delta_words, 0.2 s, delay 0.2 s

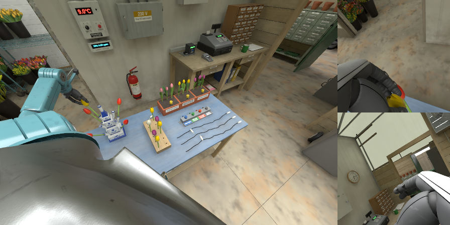R 361 -78 179, -33 22 92, 88 -27 38, 96, tips 15 -12 123, 21 106 124, 4 106 125. L -514 471 504, 38 91 16, 91 -35 -21, 20, tips 15 -30 124, 21 -64 125, 4 -67 125. Base. Head 34 49. Camera 776, 0 75 66, 100 0 0

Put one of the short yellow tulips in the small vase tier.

L right 2 down 6 tipaway 1 close 2t500500500i500500500m500500500 B500500500
